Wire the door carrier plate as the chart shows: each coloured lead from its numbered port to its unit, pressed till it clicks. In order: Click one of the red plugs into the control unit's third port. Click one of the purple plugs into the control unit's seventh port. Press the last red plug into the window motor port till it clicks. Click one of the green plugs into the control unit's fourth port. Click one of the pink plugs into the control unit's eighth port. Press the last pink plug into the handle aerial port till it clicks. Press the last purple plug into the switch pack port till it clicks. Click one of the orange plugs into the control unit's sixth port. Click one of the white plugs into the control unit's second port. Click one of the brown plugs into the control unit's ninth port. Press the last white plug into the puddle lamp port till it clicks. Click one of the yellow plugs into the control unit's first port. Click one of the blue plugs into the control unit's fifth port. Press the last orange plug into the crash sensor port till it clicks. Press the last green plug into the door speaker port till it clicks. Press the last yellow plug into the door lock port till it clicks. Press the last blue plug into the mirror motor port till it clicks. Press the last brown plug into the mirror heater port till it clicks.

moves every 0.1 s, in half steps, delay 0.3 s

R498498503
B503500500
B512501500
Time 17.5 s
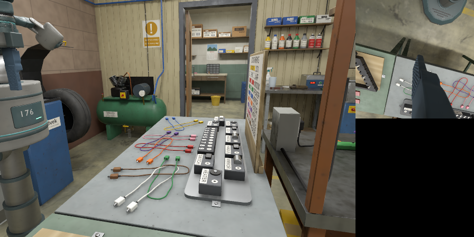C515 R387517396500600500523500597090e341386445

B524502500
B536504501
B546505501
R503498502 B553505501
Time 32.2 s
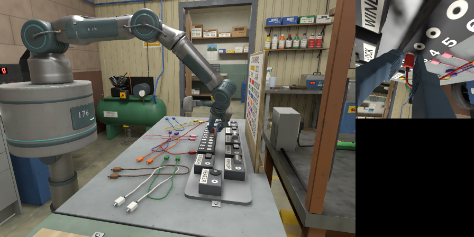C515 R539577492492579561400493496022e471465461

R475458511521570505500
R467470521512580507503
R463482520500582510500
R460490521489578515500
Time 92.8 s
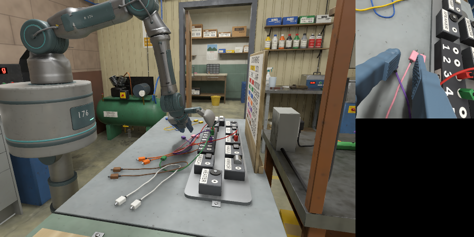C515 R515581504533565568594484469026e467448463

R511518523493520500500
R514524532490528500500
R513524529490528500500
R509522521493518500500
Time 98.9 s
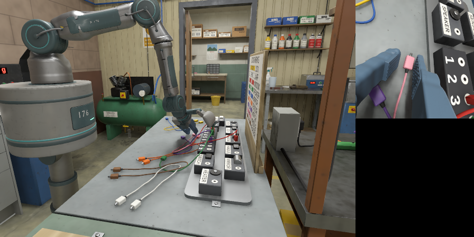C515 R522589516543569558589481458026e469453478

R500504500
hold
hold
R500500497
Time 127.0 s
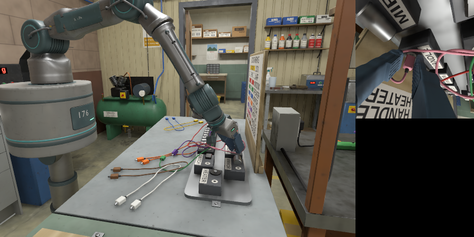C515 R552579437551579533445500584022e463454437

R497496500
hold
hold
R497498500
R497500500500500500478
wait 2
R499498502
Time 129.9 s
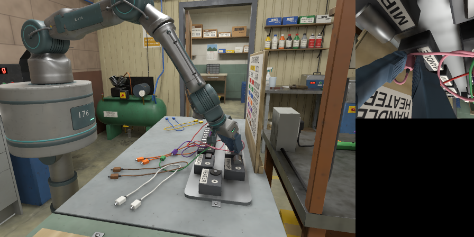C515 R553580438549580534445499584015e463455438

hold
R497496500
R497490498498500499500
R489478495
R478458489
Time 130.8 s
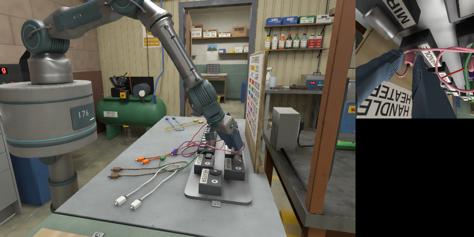C515 R549574436550580533445499584021e461446436

R436430554513476537500
R431454564505472551500
R424480566492470561500
R422500562477468570500
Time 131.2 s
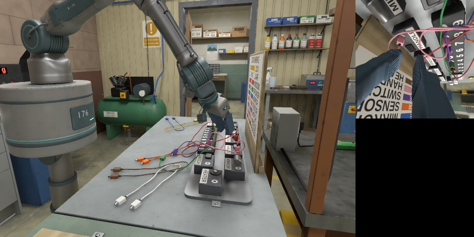C515 R538557441536582545438485577024e456433437

R423510558461470571500
R426518550446474567500
R430524545434474561500
R436538540422474552500
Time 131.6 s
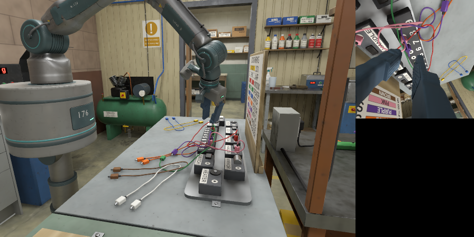C515 R523553453489591540435463566024e461435450

R442554535419476543500
R449572529419476533500
R455580521425476522500
R459578512439480512500
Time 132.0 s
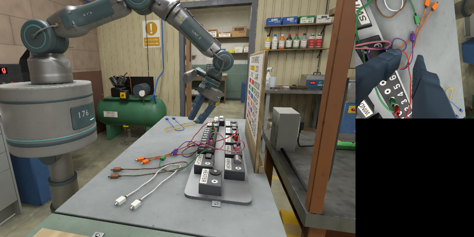C515 R510560462449585490438471572024e468450474

R467566501458484507500
R478546494480492503500
R488526493494496501500
R494508495
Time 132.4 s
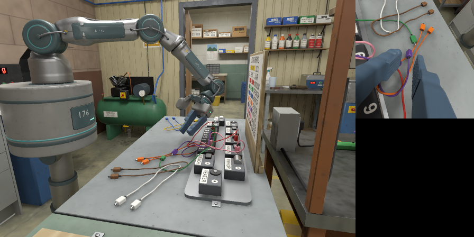C515 R502576467442561446430497571024e470474491

hold
hold
hold
hold
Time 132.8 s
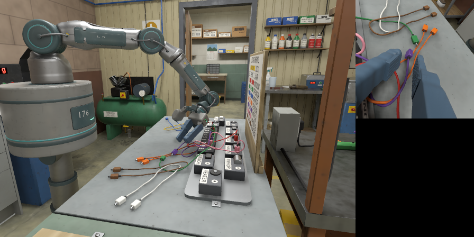C515 R500581466443557441428500569024e470478492

hold
R496498495
hold
hold
hold
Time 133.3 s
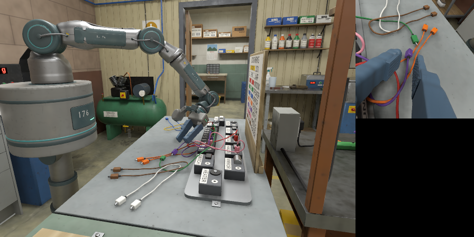C515 R500581466443558441428500569024e470477492

R489500485514496488500
R480502470529492474500
R473498463538492465500
R470502466539492467500
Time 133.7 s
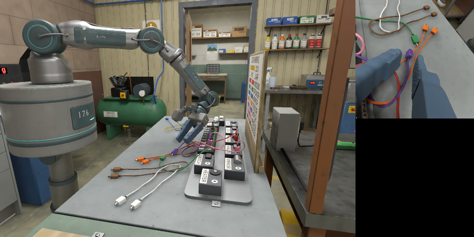C515 R499582465445561442427499568024e470473491

R480508480526494477500
R490516493
R497516500
R497510500
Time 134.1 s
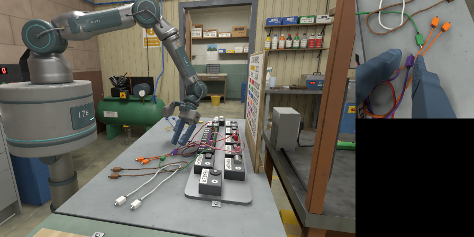C515 R494583458464583457423500563024e468449482

R496506499
R494506498
R494506498
R496506499
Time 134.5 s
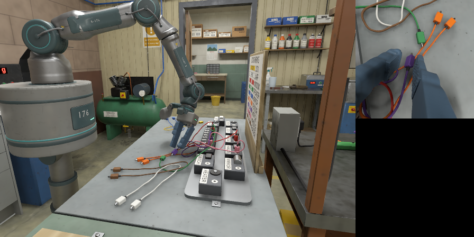C515 R494586458465583457423500564024e468451482

R497506498
R497508498
R496508499
R496506499
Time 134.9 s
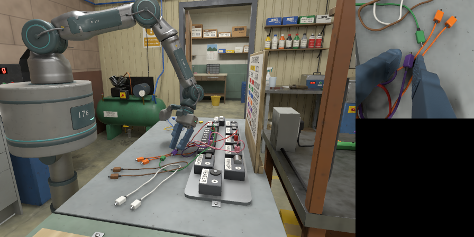C515 R493588458465583457423500564024e468452482

R496506499501500498500
R497506498
hold
R497498498
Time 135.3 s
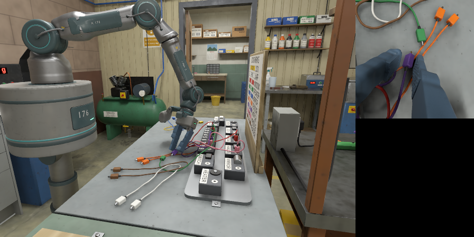C515 R493590458465583458423500564024e469454482

hold
hold
R498498499500500500476
hold
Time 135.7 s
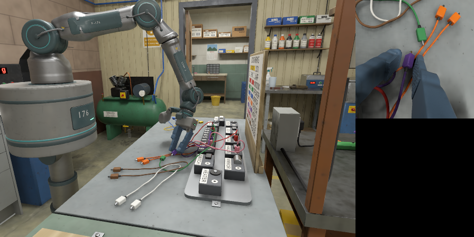C515 R493591458465584458423500564024e469454482

hold
hold
hold
hold
R498484499
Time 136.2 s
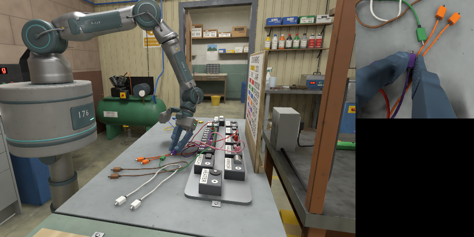C515 R493591458465584458423500564011e469454482

R501468498501500498500
R508442493503504490500
R513418485505508479500
R524398470510512465500
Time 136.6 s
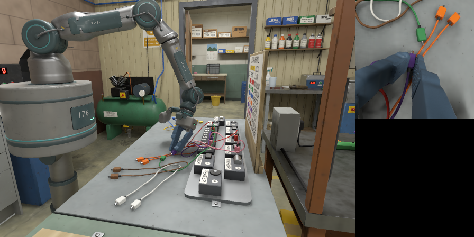C515 R493589458465584458423500564011e468451481

R532392459515518452500
R541400443522524439500
R549414432525530432500
R557432422528536431500
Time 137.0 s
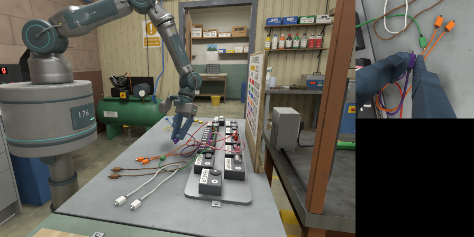C515 R497572454480591464428511569011e460428474

R561450416532540432500
R561476416542540429500
R558498421550536428500
R551528431549530439500
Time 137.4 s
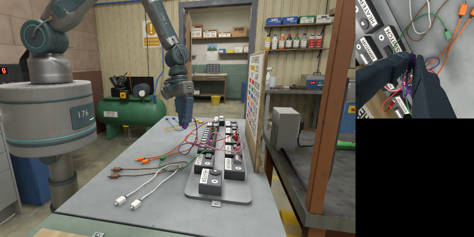C515 R508555439519596482456525586011e447411457

R541556441543524455500
R533572455531518468500
R521570468520510480500
R511554481510506490500
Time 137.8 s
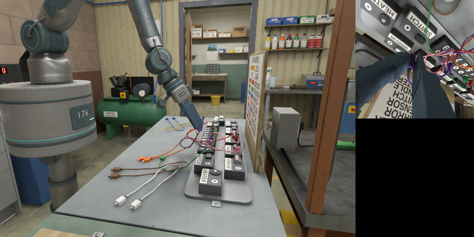C515 R520558423558581503488505599010e448421435

R504534491
R501516498
hold
hold
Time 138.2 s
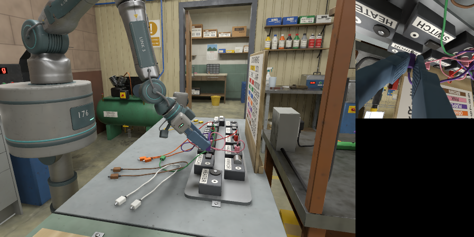C515 R524570417569572509495493600010e452435427

hold
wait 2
R499498504
R500498507
hold
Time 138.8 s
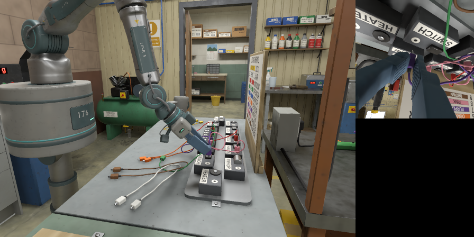C515 R524572416568572508495494600010e452436427

hold
hold
hold
hold
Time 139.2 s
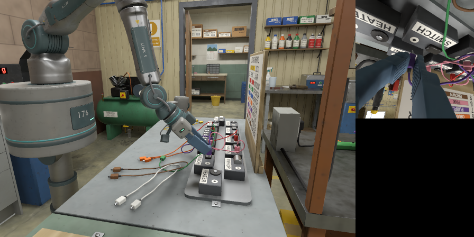C515 R525572417568572508495494600010e452436427

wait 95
R494508501498500499500
R491518499
R493520500
R494518501
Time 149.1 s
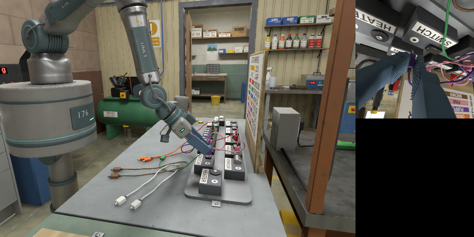C515 R524573417568572508495494600010e453437427

R496516502
R498516503
R499516502
R500518503
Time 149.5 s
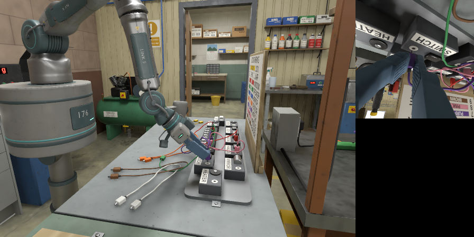C515 R523577417569572508495494600010e454441426

R500522503
R500524503
R500520503
R498516503
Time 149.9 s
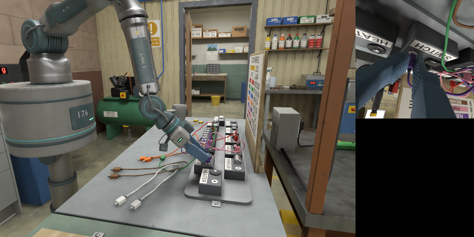C515 R523580417569572508495494600010e455443425

R499506502
R497494500
R497492500502500501500
hold
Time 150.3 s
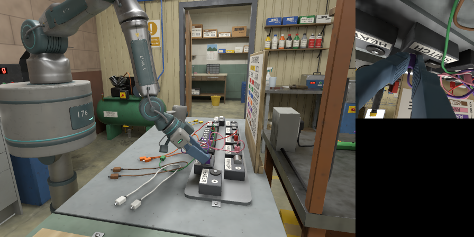C515 R524580417569572508495495600010e455444426

hold
R496496502
hold
R496496502500500500500
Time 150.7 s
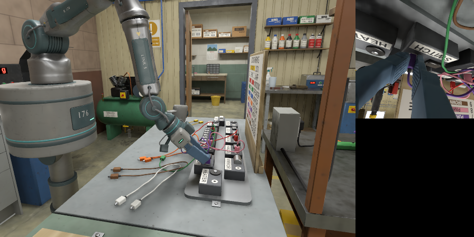C515 R524580417569572508495494600010e454443425

hold
R496496502500500500511
hold
hold
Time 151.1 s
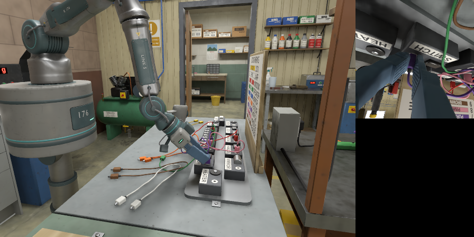C515 R524580417569572508494494600010e454443425

hold
hold
R494492501
R490484500
R476468500499500502500
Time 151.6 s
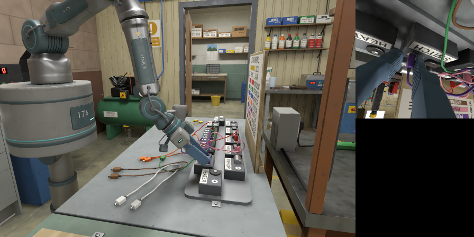C515 R523580417569572508494494600022e454443425

R462452502498498503500
R451430509492498511500
R445416517483496520503
R445414532475494534503
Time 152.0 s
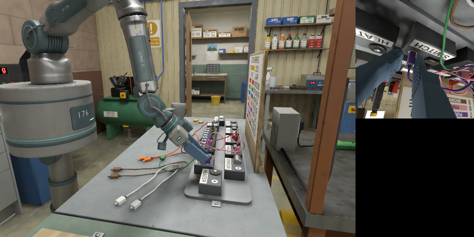C515 R520576416568572508494494600022e451436425

R445422544470490545500
R445442552467490555500
R441466554467490562500
R439490557469490566500
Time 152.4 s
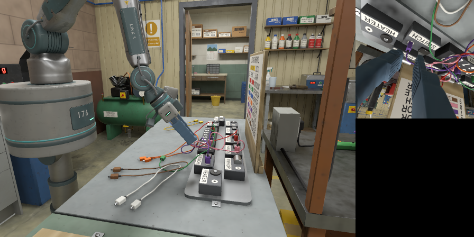C515 R509559420555584500491506599025e443414438

R436506560474490570500
R434514561477492575500
R435516559481496577500
R436530557485498578500
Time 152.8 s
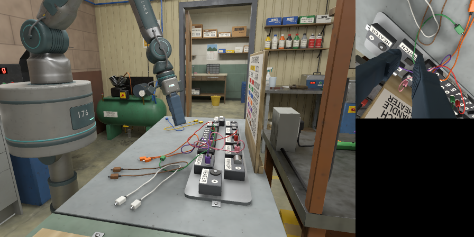C515 R497554431515597482477521595025e445408456

R440544555488502578500
R443564550493504574500
R447580546495506568500
R451586533497506555500
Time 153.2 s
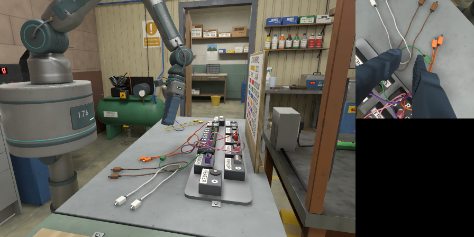C515 R484559443464588470464517592025e459426468

R457580521499504539500
R467558508501502523500
R477538501
R488518499
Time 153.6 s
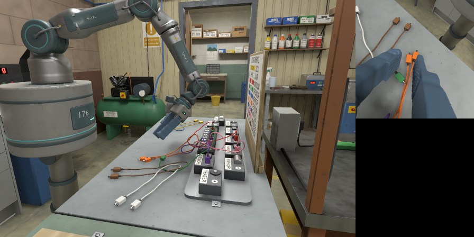C515 R475575452429563469463503593025e470458472

R494504498
hold
hold
hold
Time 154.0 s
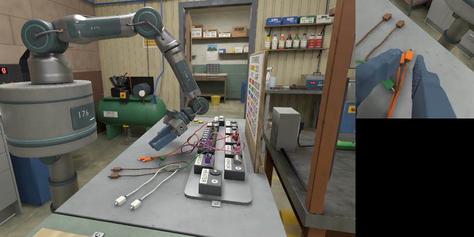C515 R471582452424558470463501593025e471464473

hold
R497498498
R498498496
R498498496
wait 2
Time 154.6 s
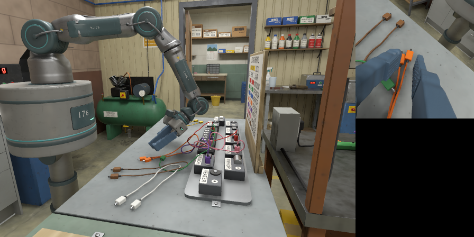C515 R471582452424558470463501593025e471464472

R483502485502500494520
R470506470505502486500
R461508459507502483500
R457510457509500481500
